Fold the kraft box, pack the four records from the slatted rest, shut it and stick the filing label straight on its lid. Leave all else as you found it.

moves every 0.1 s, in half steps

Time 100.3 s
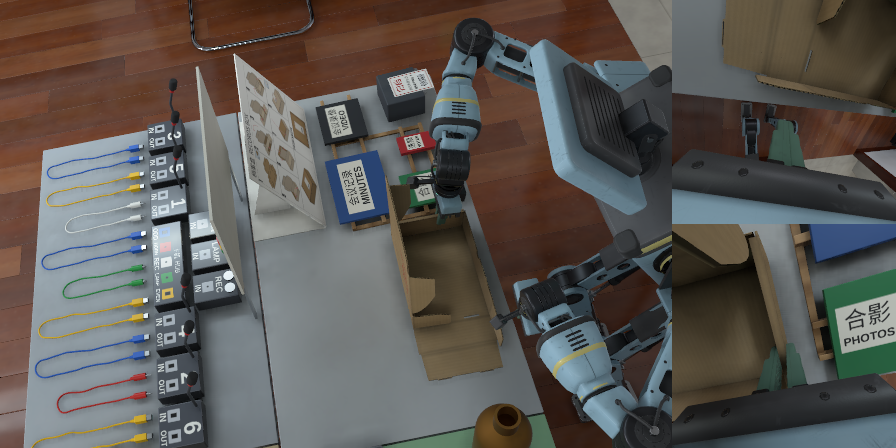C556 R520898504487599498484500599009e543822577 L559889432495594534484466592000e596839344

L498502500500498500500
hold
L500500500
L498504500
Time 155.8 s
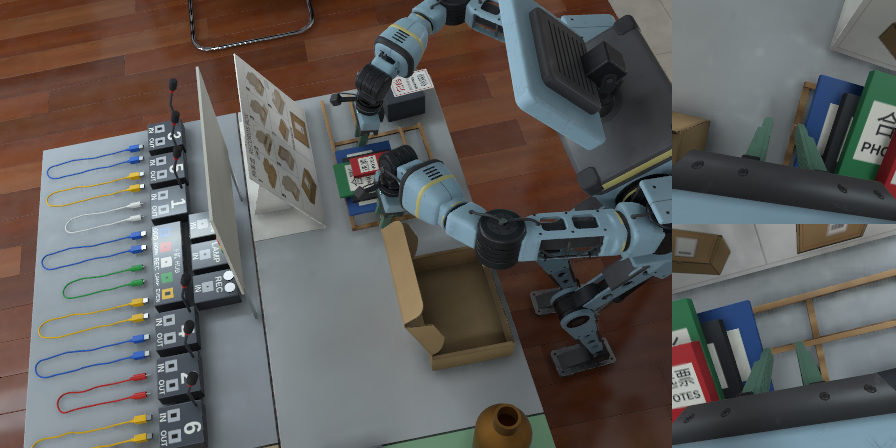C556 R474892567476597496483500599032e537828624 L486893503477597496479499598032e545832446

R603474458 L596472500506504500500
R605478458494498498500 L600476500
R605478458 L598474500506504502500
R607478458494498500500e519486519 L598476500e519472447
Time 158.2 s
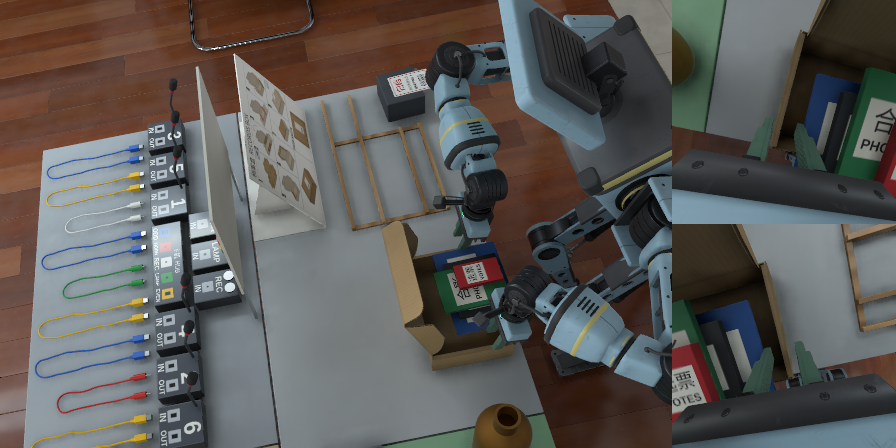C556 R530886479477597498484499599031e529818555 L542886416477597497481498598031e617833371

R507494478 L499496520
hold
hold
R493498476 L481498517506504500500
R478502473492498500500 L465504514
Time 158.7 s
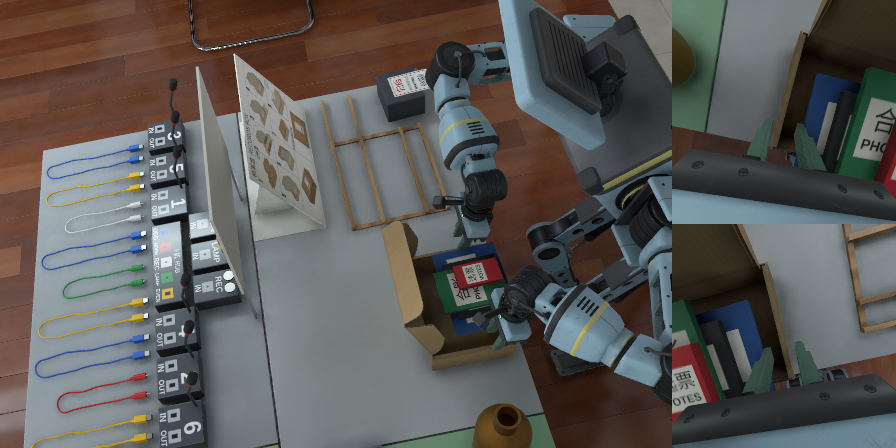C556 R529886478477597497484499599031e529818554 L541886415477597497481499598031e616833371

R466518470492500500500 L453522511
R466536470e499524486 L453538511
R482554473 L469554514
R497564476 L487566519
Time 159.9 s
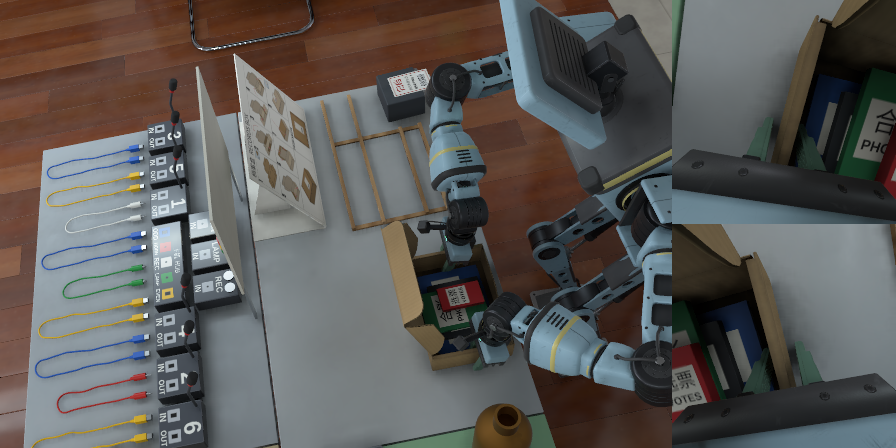C556 R520908477477597496485501599031e527832552 L532908413476597497481499598031e608837373

R504504498 L500504504
R504502500 L502502500
R504500502 L502500498
L502500498502502500500
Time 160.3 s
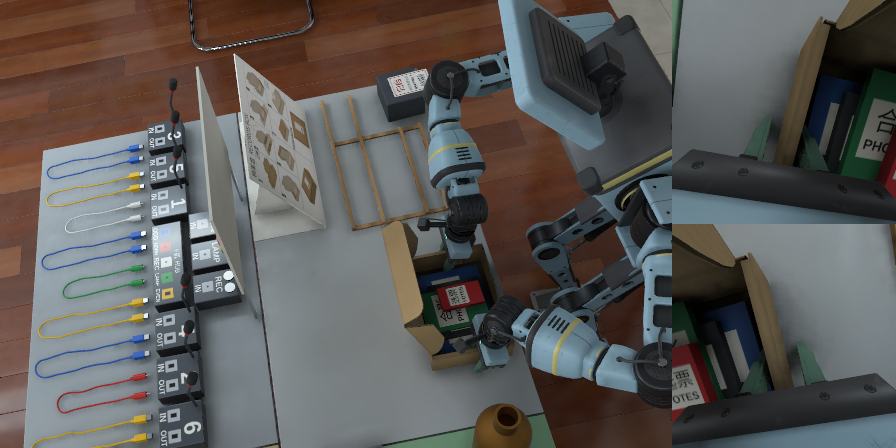C556 R521908477477597494485503599035e526832554 L533908413477597499483497598036e610838373

hold
hold
hold
hold
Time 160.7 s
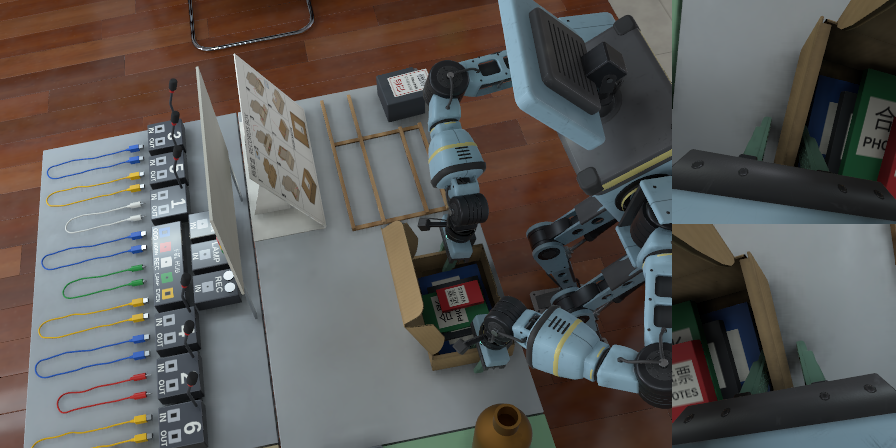C556 R521908478477597494485503599035e526832554 L533908412476597500483496599036e610838372

hold
R500484500e502482498 L500484502
R500466500e502472504 L500466500
R500446498 L498446500
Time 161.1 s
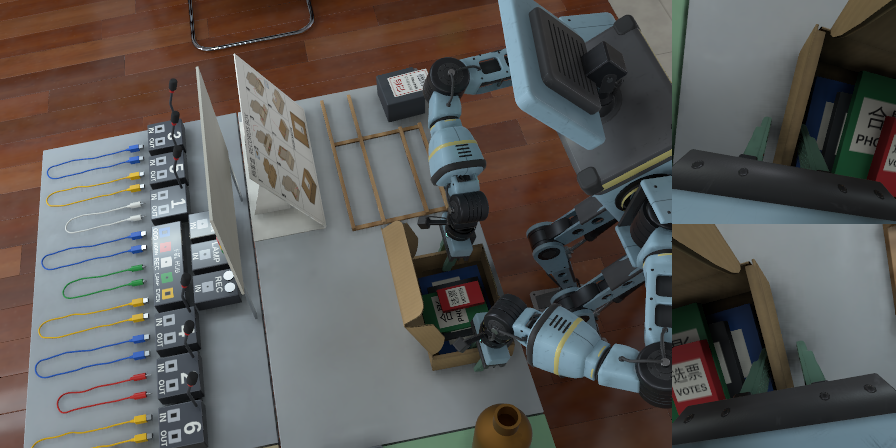C556 R521904477477597494485503599035e527829554 L533905412477597500483496599036e610837372

R502436498 L500436500
R498432502 L500432500
R498432502500496500503 L498432498500504500503
R493428510498476498500 L495428490502524500500
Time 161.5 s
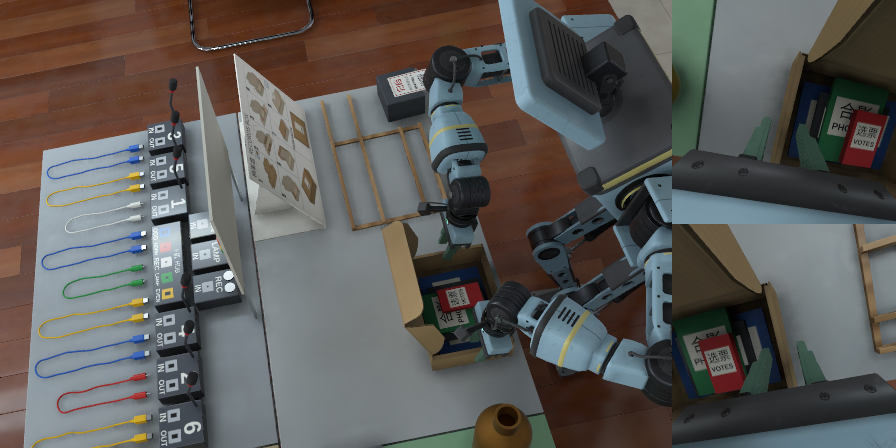C556 R521890477477597493483503599038e527822556 L532890412476597500485496599039e612834372

R487426517496452498504e495470550 L493424480504548500503
R483438519496434500500e494478560 L489434475506566502500
R481452517494424502503e492498560 L485450477506576502503e502490498
R475462511492420502500e491514556 L479458481506580504500e486484503
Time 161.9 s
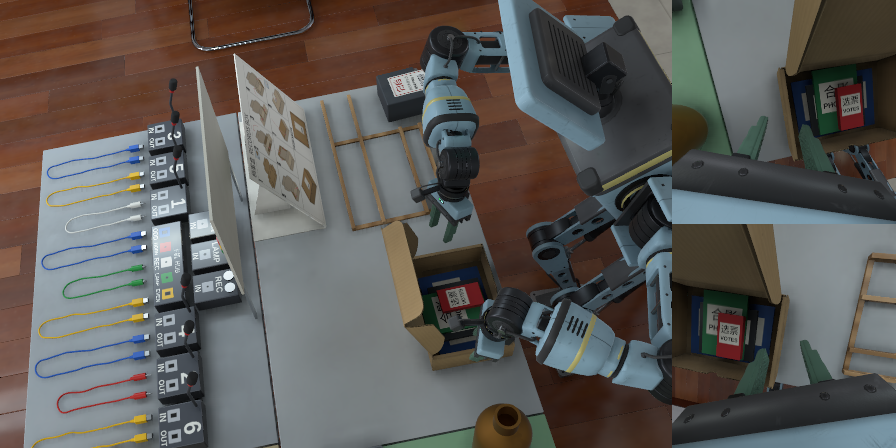C556 R518876481483596480441506581045e526818569 L530876407478596515530492595045e614832372

R468462506490420503503e491518546 L469458484508580508503e476486507
R454464495486422507500e492524532 L452462491511578515500e455490511
R439460480481424513503e493528518 L434460496515578521503e441490516
R431462474479428515500e494538500 L426462502517574523500e424490523
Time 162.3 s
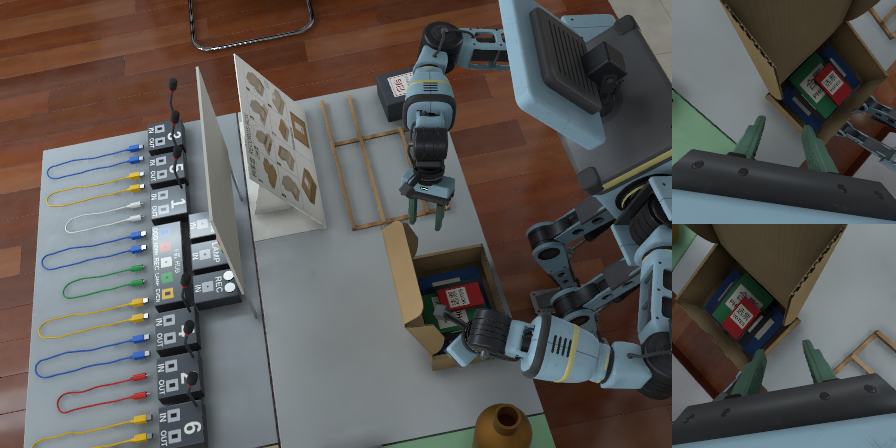C556 R508867480494593463406507533051e524823576 L520867405483592535579492561051e605829374

R430464472477430517500e493552484 L426464504517568523500
R439470476479440515500 L434468504515558521500
R453476481483452511500 L448476503511546517500
R473484488490472507500 L470486500505528510500
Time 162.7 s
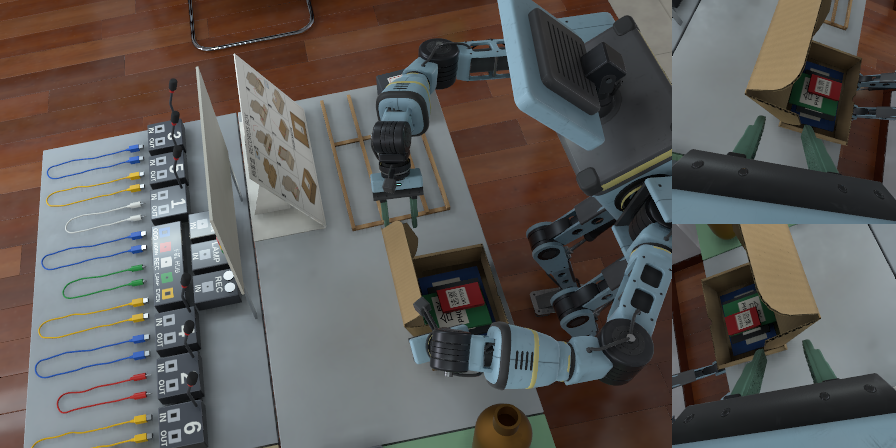C556 R494860475505586449401499489051e523831571 L506860406489585551598500521051e588828381

R490496493496490504500
R500500498 L500500500500500502500
hold
R500500500500500500504 L498500500500500500504
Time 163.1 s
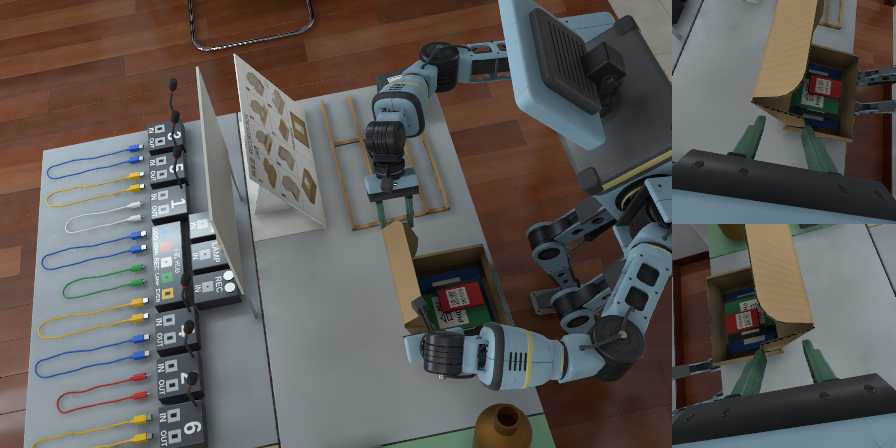C556 R493860474506585448401497484051e523831570 L505859406489584553599502516051e586828382

R491498487 L484500507
R484494471500500500495 L469500520500500500495
R488494463 L472502530
R500498462500500502490 L486502535500498500490
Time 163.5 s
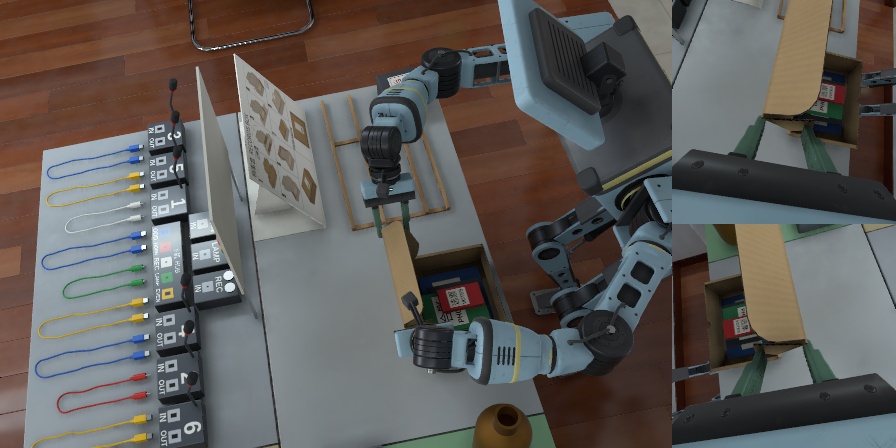C556 R491859469506585448401497484050e524830563 L500859410490584553599502516050e582827385

R526500475500500508500 L516500529498498508500
R553502493497500518494e494494540 L545500523497500518494e573506458
R568510508496500526500e492490566 L567506514496500526500e603512446
R577518511496500530500 L577518513494500530500e615518449
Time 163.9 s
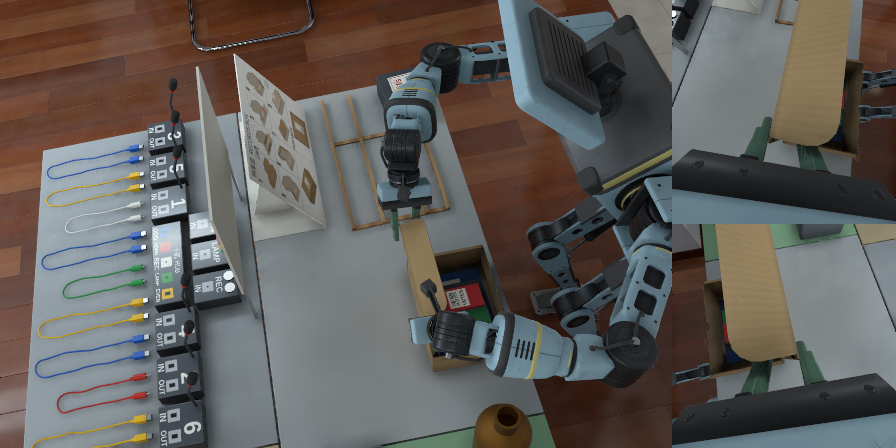C556 R500859467496584446402485484034e524829569 L508860415479584551598514517034e595829378

R577530513494500532500 L577530513494500532500
R573540512494500532497 L573540512496500532497
R565548512496498530500 L565546512496500530500
R554550509496498530500 L555548511496500530500
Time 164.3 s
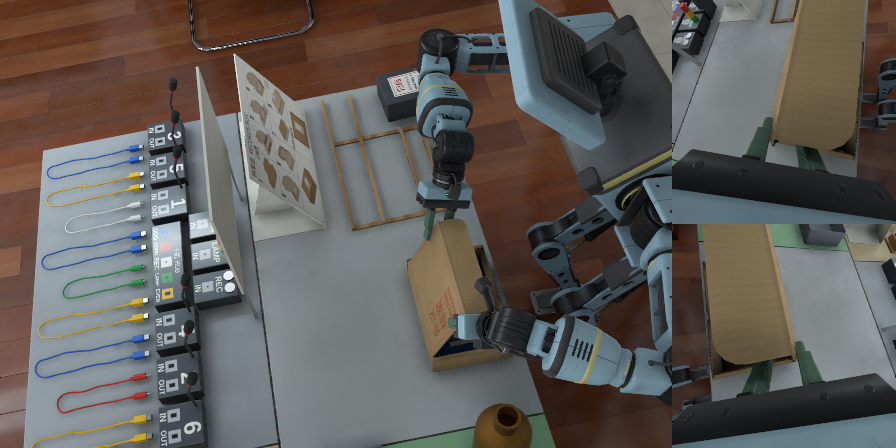C556 R516867470476578443409461485032e523829578 L524868418459578547591538516032e620835371

R544552507496500530500 L546550509496500530500
R534552506496500528500 L536550506496500528500
R526548506497500524500 L526546504497502524500
R516540505497500520500 L518540503497500520500
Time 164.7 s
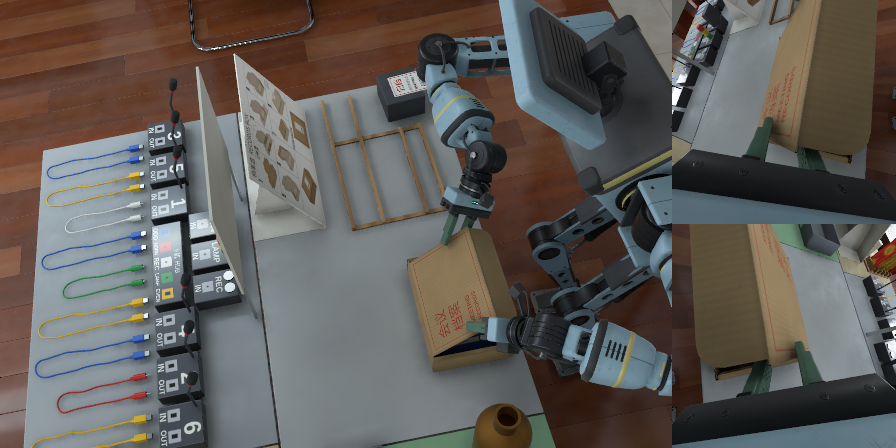C556 R525877472460570440419442486032e523834578 L532878419443569545581557514032e637838371

R508530502497500514500 L510528503497500514500
hold
L500504500
hold
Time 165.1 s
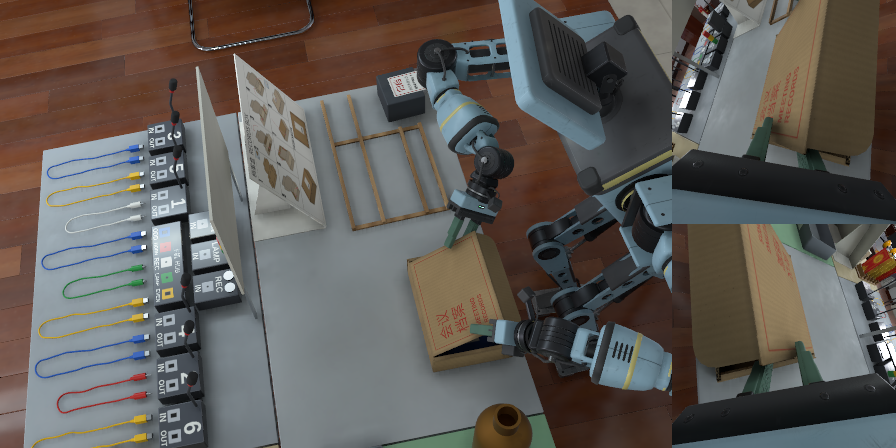C556 R526881472456566439423437487032e523837577 L534881419439566544577562513032e641839371

hold
R498502500
R496500500502502498503 L498498500500500498503
R488484499502502492500 L490482495502500492500
R480466501503500484509 L482464493503500484509
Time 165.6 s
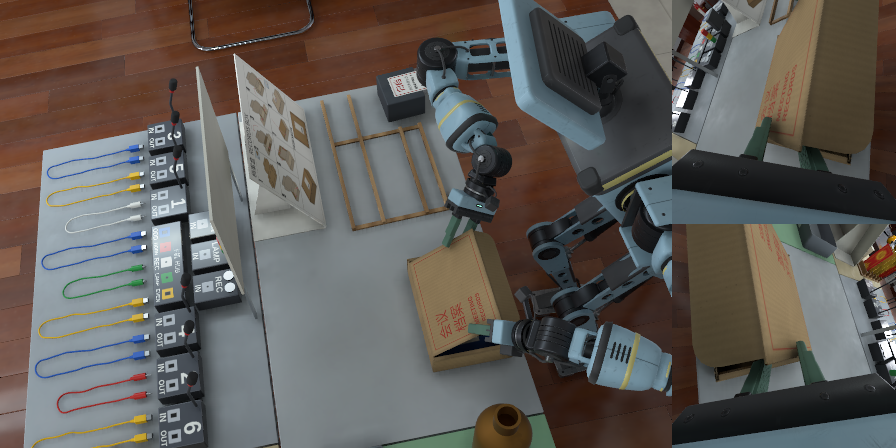C556 R524878472458568440421440487042e523836577 L532879419442568544580559514042e640839371

R470456506505500478500 L473456484503500478500
R463454514506500474508e505460524 L469456478503500476508
R466464534503500478500 L476466466503500478500e454492497
R471470550503500484500 L482472461503500482487e464498498
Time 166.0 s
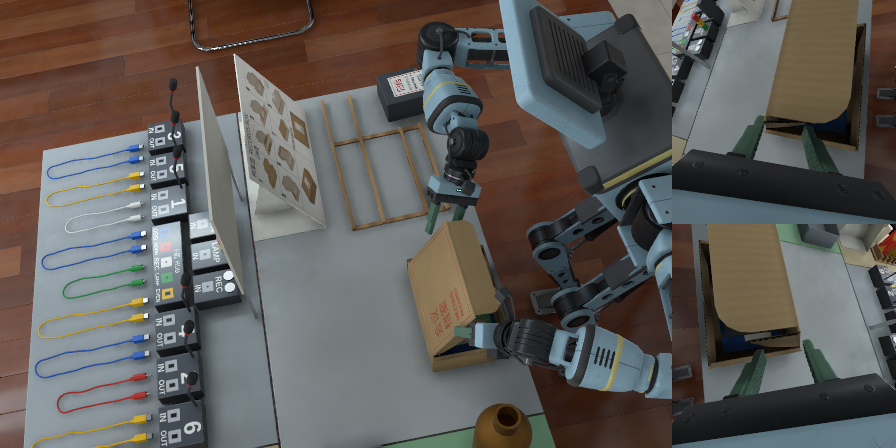C556 R517870477470576442412455485052e523829584 L527871413454576546588544515052e629836370

R489452543510504495500 L480454467499498478500e448490501
R505416524518510505500e508462502 L469424478498496474474e421468507
R513408513524512507500e518408467 L461420490496496470500
R510408505525514510503 L454422503494498470489
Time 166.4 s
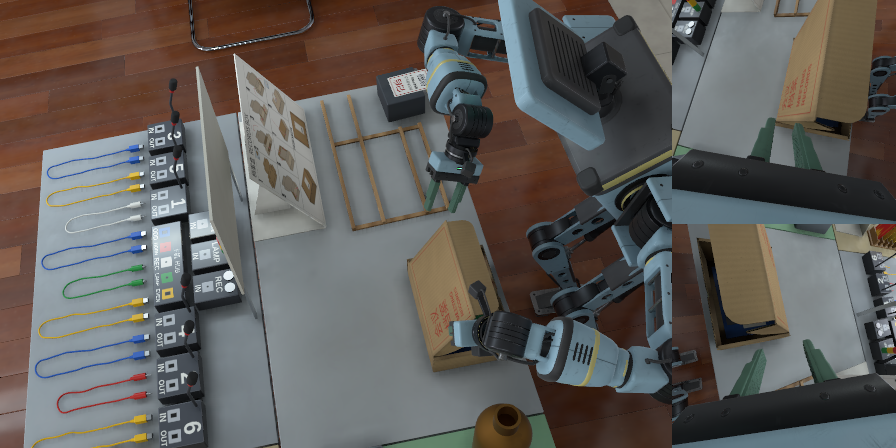C556 R518852483464582455412454485052e526817584 L520855409469584544595526516018e614831372

R501410486527518518500 L448434529494498474500
R490428467529520522504 L443450553493498480494
R485446455527518524500 L440462564491498483500
R485466457521514519500 L442470569491498487494
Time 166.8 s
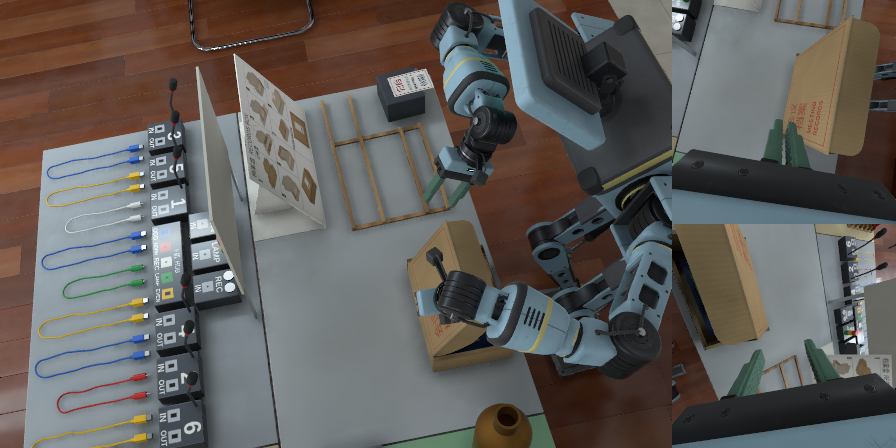C556 R516839475448582478418444486056e533800566 L507844420483590539598512516000e591822381

R489484475511508513500 L450476561493498490500
L461482548494498492500e447470545
L478490527
hold
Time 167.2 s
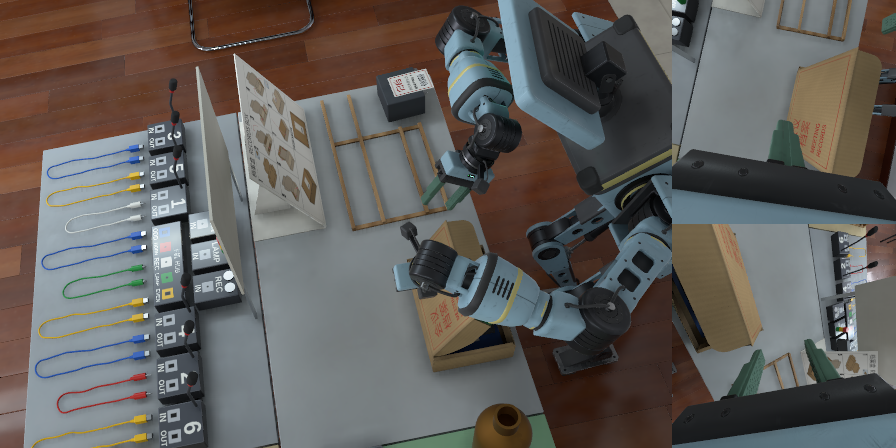C556 R515837474444581481420442487056e536797560 L501841429487592536598507517000e579816390

R500500498 L500500498
hold
hold
B498503497
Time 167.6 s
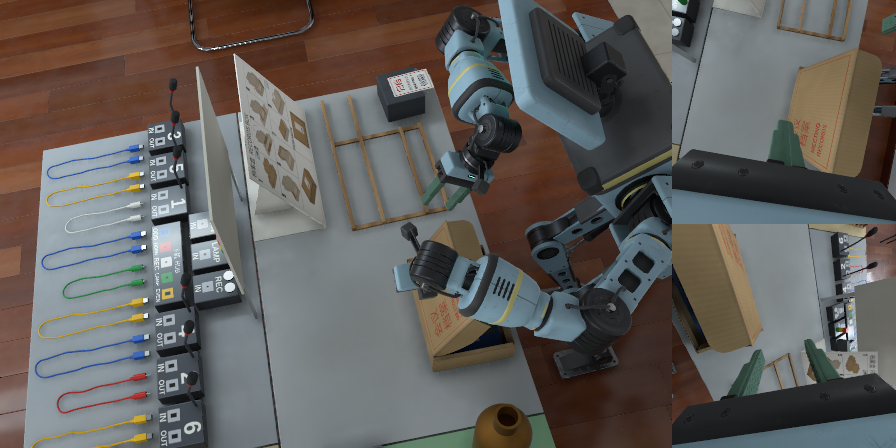C556 R515837474444581481420441487056e536798560 L501841429487592536598508517000e579816390

B494508493
B490514488
B487520483
B484526479
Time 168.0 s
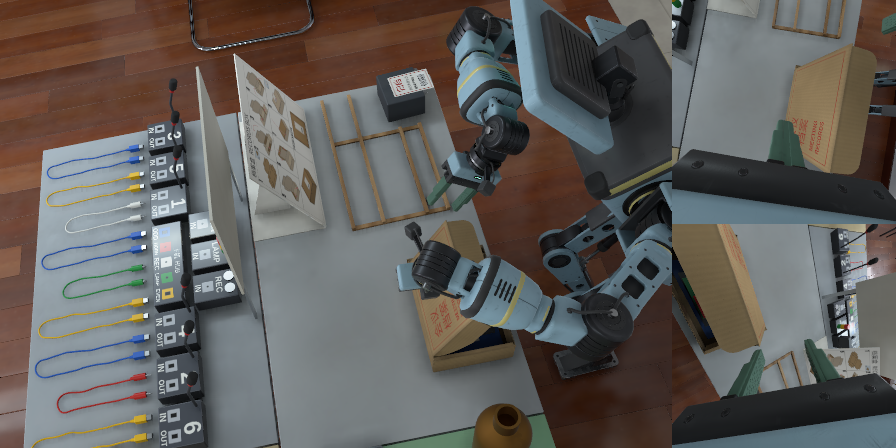C556 R519837473443581483419441490056e542798558 L503841429488592537599508513000e579816387

B482530476
B480532473
B478534471
B477536471
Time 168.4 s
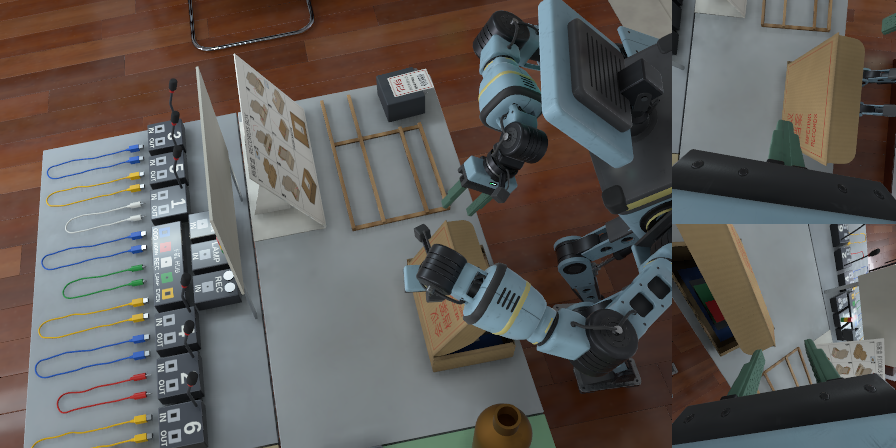C556 R526837470442581488419442497056e556798554 L507841427491592537600508504000e580816380

B477536471
B478534471
B480532473
B482530475
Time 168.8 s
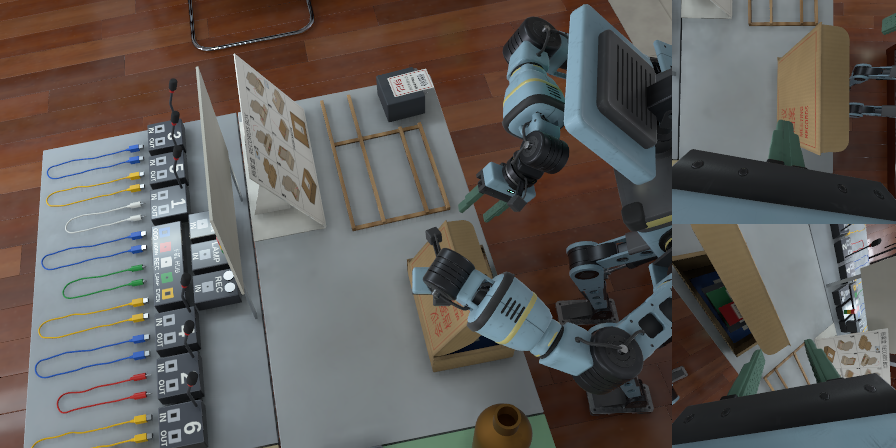C556 R534837466441581493419441504056e571798547 L511841425494592538600508496000e580816372

B484526479
B486521483
L500500502 B490515487
B494509491
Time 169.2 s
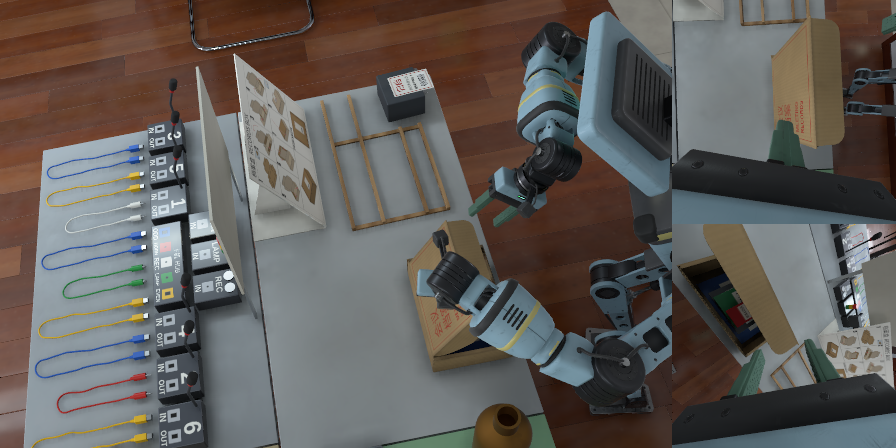C556 R539837463441581496419441508056e581798542 L514841424496592539599508491000e579816367

hold
hold
hold
hold
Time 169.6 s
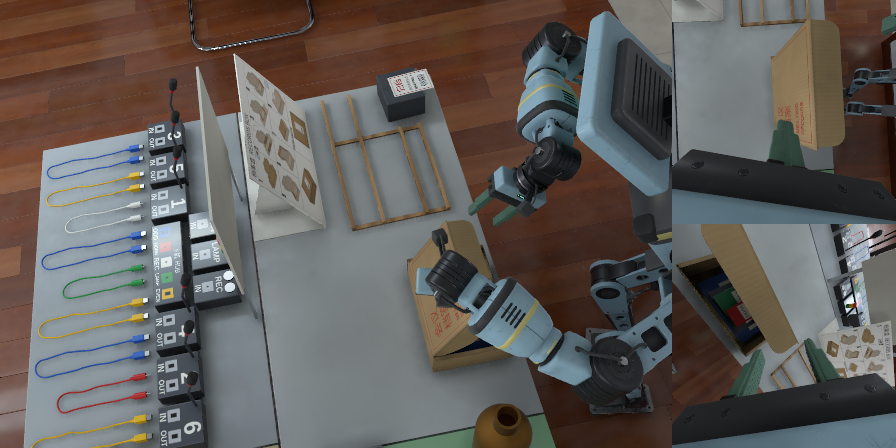C556 R538837464441581496419441508056e581798542 L513841424496592538599508491000e579816367

hold
R485504477504488508488 L475528511500492494500
R471512456509478519478 L451560523501484488500
R457524447511476521500 L432582528501480484500
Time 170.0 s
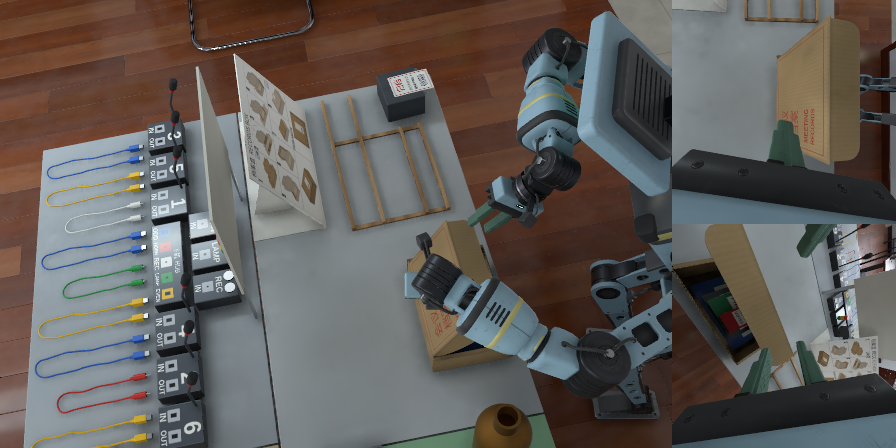C556 R534839457435576493424435497034e581799538 L507850427499592539600502498000e575818371

R453528449509476519500 L426586530501478484500
R458532467505484512500 L428590534499478484500
R471534488500494506496 L436590536499480486500e454534593
R508552502e494514504 L455600541501484490500e471540576
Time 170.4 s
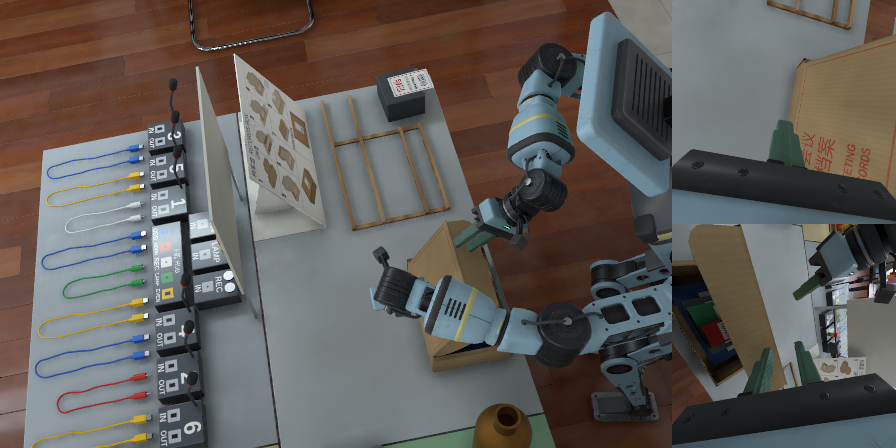C556 R527847452430571489430429489030e579804533 L492869435504592539599490514000e564826390

R548572509500500500500 L477608545500490496500
R556570507500500496500 L497612546
R542560507500500492500 L511608545500498500500
R528554504503500490500 L522590537
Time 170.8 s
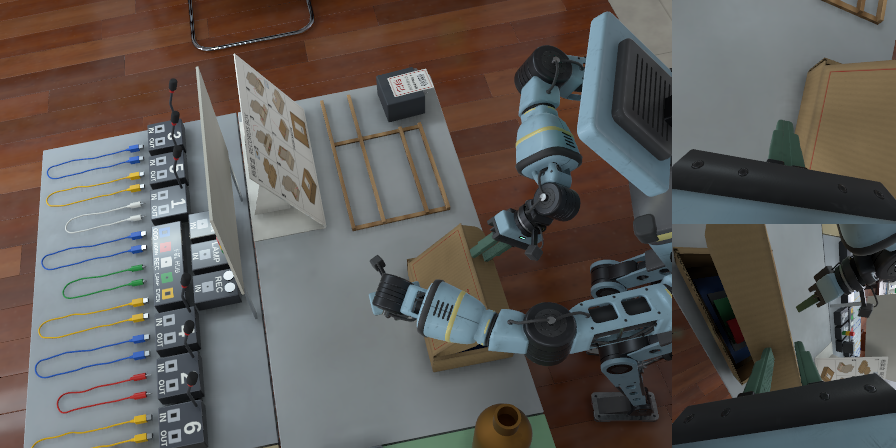C556 R537861453433573489428432488030e577808535 L492894445505592539598488517000e562838395

R520548503502502492500 L530564526
R512532503500502494500 L531534514e510506469
L526512508
R500502500 L514498503
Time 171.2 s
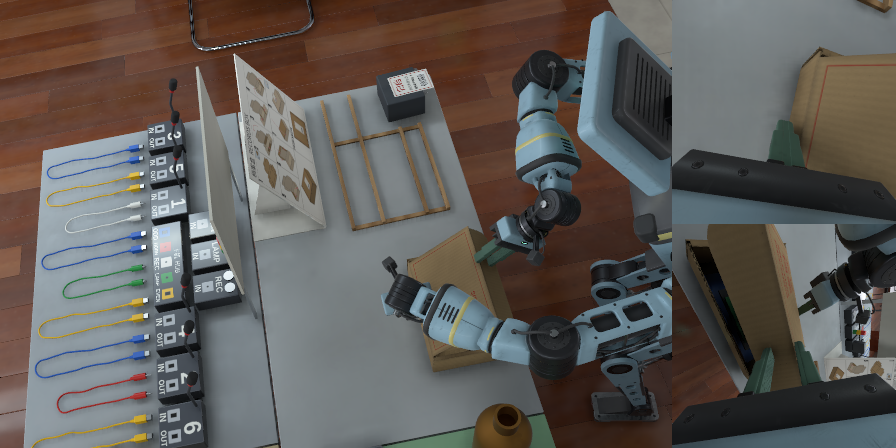C556 R539866454435576490425435488030e576810535 L498900448504592539598488517000e564841390

hold
hold
hold
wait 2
R498514500502500496503
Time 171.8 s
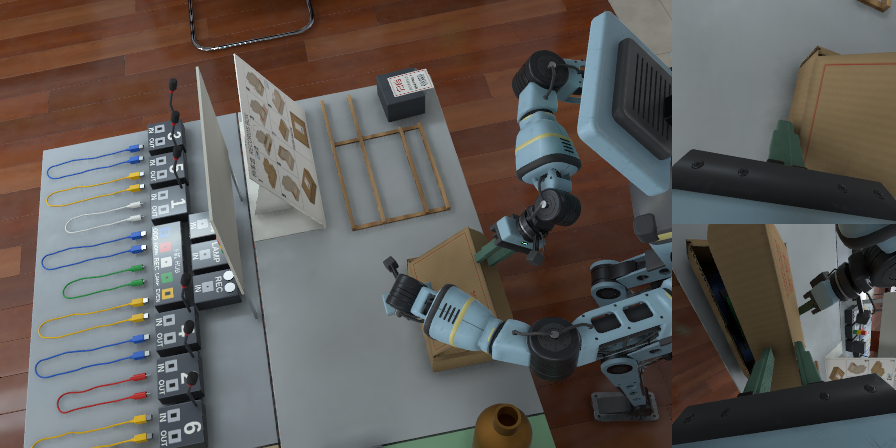C556 R540866454436576490425435488030e576810535 L499900448504592539598488517000e564841389

R498528500502500492500
R496538500500500492500
R494540500500500492500
R494546500503500490500e494522494
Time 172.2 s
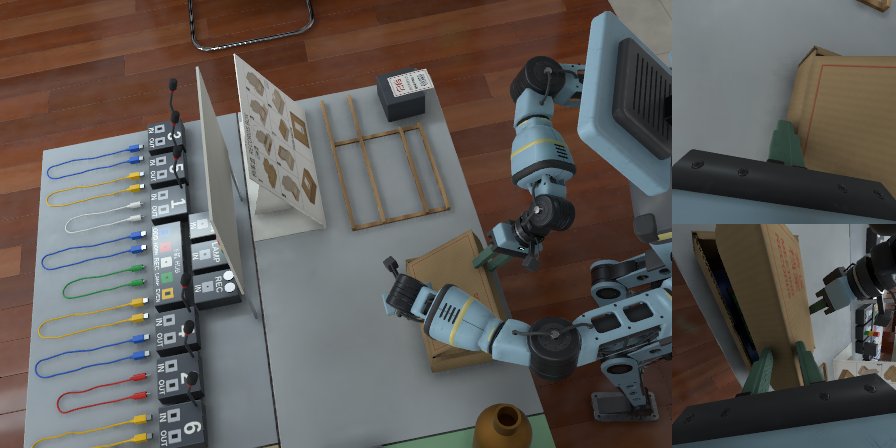C556 R539873454440580491421440487034e574815534 L499900448504592539598488517000e564841389

R496548500502500492500e496518494
R500548502500500496500
R502544502500500498505
R504542502
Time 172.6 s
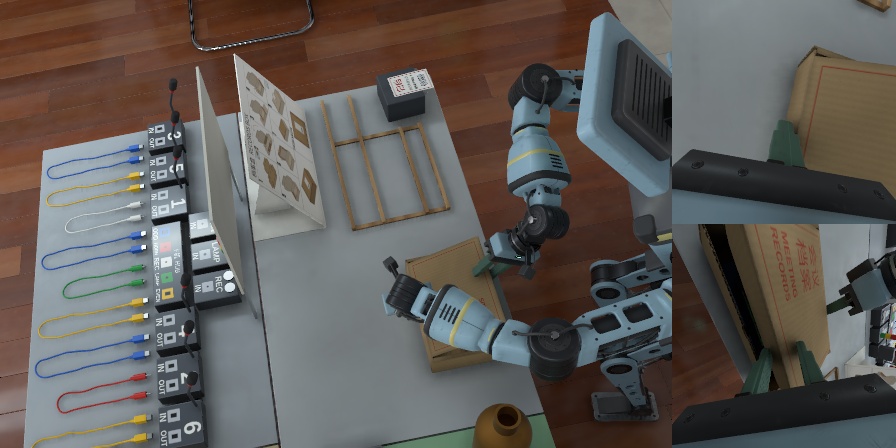C556 R540883454444582491419443487039e573819533 L498900448504592539598488517000e564841389

R506540502500500498505
R512532503503500486500
R518524503504500474503
R520522503504502468500
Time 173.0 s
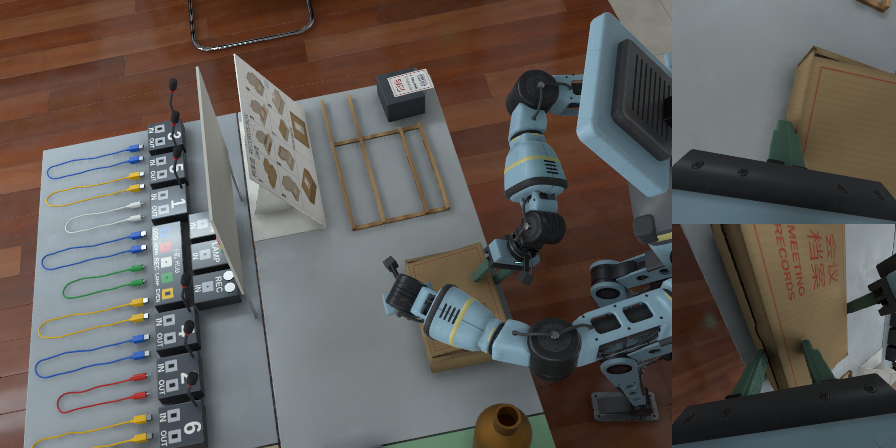C556 R542889454452587493414451486049e572823533 L499900448504592539598488517000e564841389

R516522503506500468500
R514520501506500468500
R510518501504500468500e498518492
R508516500504500468500e499518486
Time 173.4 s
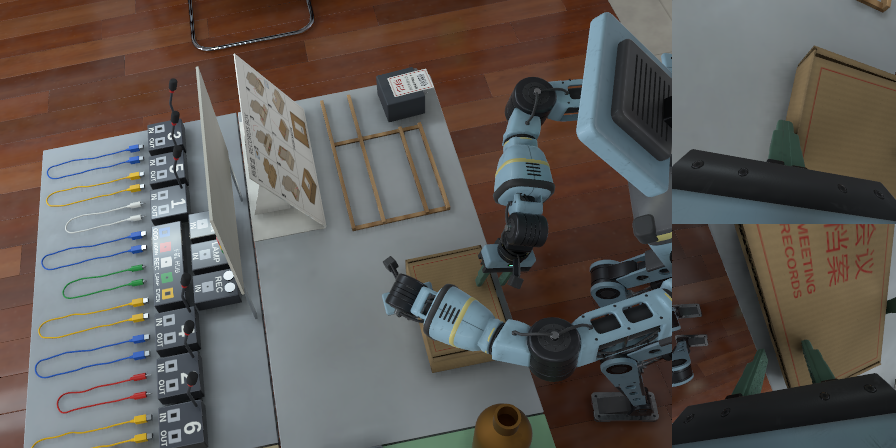C556 R545894455474597496405474485049e572828532 L499900448504592539598488517000e564841389

R506512500504500472500
R504508500503500484500
hold
hold
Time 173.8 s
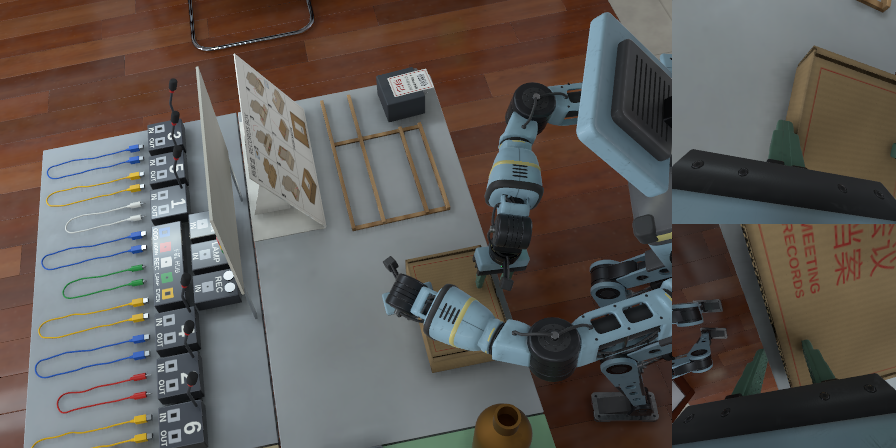C556 R546894455486599498402486485049e572830530 L499900448504592539598488517000e564841389

R504478506502500498497 L486448495
R505446514 L479396487e497446514
R505428524500500500497 L501372478496500502500
R508432535500500502494 L534386470488502501511
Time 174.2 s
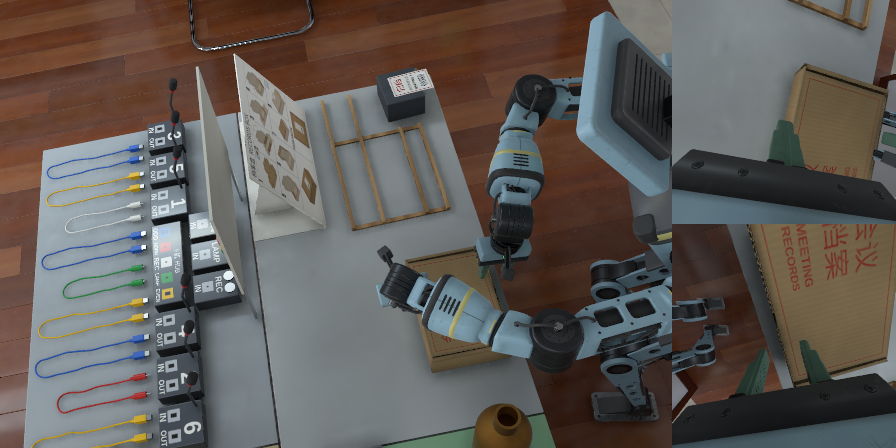C556 R547885458487599499402487484043e572825533 L497882445504592538598489517000e564832389

R508442533 L563420458474502502500
R506450528500500500500 L583452449460502504518e536440442
R505468520 L589474447456502503500e535448450
L583480451458502503500e530460462
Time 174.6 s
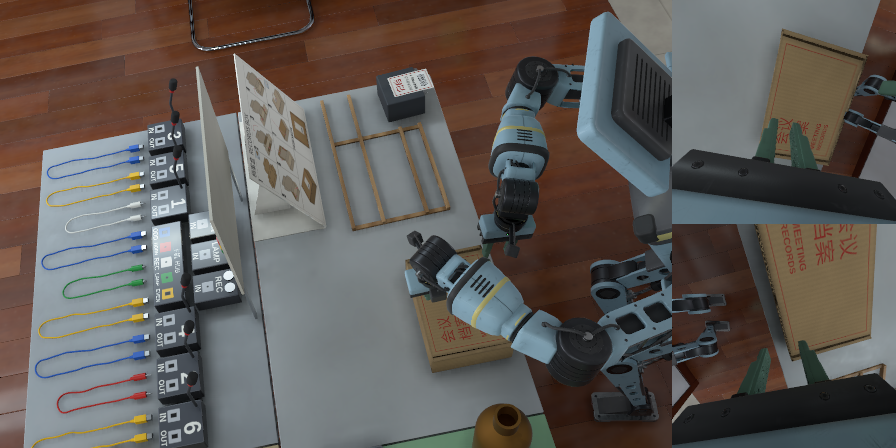C556 R548874464486599498402486484040e573819540 L513869435502599514598496517018e571820377

L556488467470502502500e519474479
L523496487e506490494
L504502496e502494500
Le500500500
